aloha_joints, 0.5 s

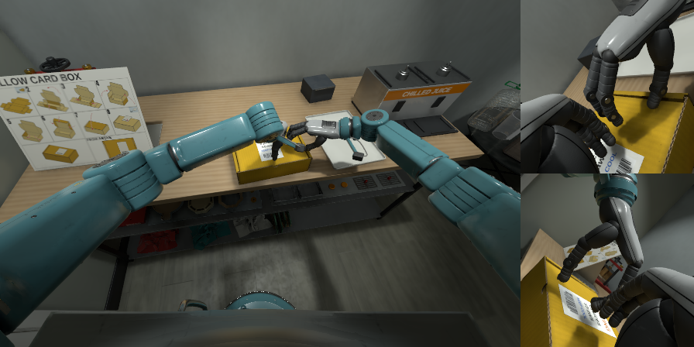R joints 62 29 -57 51 130 -58 -90, 603 -123 859, 13 52 -84, 20 82 54, 40, tips 15 22 124, 21 77 125, 4 77 125. L joints 69 4 -72 77 27 -71 53, 577 -55 867, 4 -1 -100, -96 28 -4, 45, tips 16 -13 125, 21 -75 125, 4 -72 125. Torso joints 284. Base. Head 0 54. Camera 150 0 1329, 58 0 -81, 0 -100 0
[1.198, 0.077, -1.257, 1.348, 0.474, -1.247, 0.922, 0.47, 0.016, -0.013, 0.125, 0.021, -0.075, 0.125, 0.004, -0.072, 0.125, 1.081, 0.505, -1.002, 0.892, 2.268, -1.020, -1.567, 0.42, 0.015, 0.022, 0.124, 0.021, 0.077, 0.125, 0.004, 0.077, 0.125, 0.284, 0.000, 0.000, 0.000, 0.000, 0.950]

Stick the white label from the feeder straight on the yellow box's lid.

[1.152, 0.508, -1.193, 1.876, 0.520, -1.243, 0.891, 0.55, 0.015, -0.013, 0.125, 0.021, -0.081, 0.125, 0.004, -0.080, 0.125, 1.129, 0.654, -1.060, 1.127, 2.193, -0.900, -1.315, 0.61, 0.015, 0.007, 0.124, 0.021, 0.080, 0.125, 0.004, 0.080, 0.125, 0.284, 0.000, 0.000, 0.000, 0.000, 0.950]
